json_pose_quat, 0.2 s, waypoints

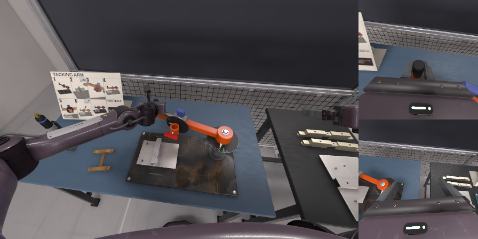R 382 -463 454, 74 -13 -66, -7 -99 11, 110. L 675 54 247, 84 -13 -53, -15 -99 0, 26. Base. Head -5 50. Camera 132 -8 767, 63 -6 -77, -9 -100 0
{"right": {"position": [0.382, -0.463, 0.454], "rotation": [0.065, 0.912, -0.011, 0.404], "gripper": 0.110}, "left": {"position": [0.675, 0.054, 0.247], "rotation": [0.037, 0.871, -0.067, 0.485], "gripper": 0.026}, "base": [0.000, 0.000, 0.000], "head": [-0.092, 0.879]}

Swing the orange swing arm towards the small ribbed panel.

{"right": {"rotation": [0.066, 0.912, -0.011, 0.405]}, "left": {"position": [0.629, 0.076, 0.246], "rotation": [0.003, 0.874, -0.006, 0.486], "gripper": 0.000}}
